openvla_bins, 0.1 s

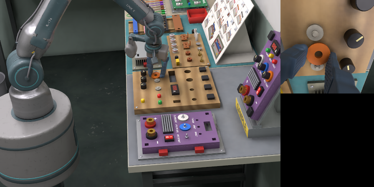R 50 -88 1951, -1 68 73, -97 -19 16, 34. Base. Camera 1827, -7 -84 -54

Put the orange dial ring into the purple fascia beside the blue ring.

129 127 121 128 128 128 79 128 128 128
